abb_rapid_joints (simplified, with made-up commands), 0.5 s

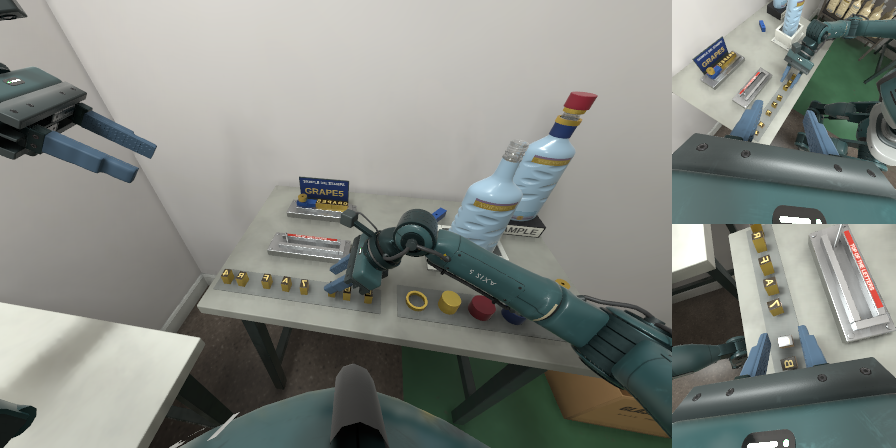R joints 51 29 -62 108 -110 66 -16, 428 30 816, 10 64 -76, 99 -15 0, 40. L joints 50 65 -4 109 119 -99 154, 385 279 1100, 21 -73 -65, -96 -28 0, 57. Torso joints 302. Base. Camera 114 5 1238, 76 5 -65, 6 -100 0
T_ROB_R: MoveAbsJ [50.7,28.9,-61.8,107.7,-110.4,66.0,-16.1], v10, fine, tool0;
T_ROB_R: g_MoveTo 39.7;
T_ROB_L: MoveAbsJ [49.9,64.6,-4.3,108.5,119.3,-99.1,153.6], v10, fine, tool0;
T_ROB_L: g_MoveTo 57.3;
Set_torso [301.8];
Set_base [0.0,0.0,0.0];

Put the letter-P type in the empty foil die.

T_ROB_R: MoveAbsJ [48.6,28.0,-63.4,106.1,-112.9,63.5,-17.2], v50, fine, tool0;
T_ROB_R: g_MoveTo 14.5;
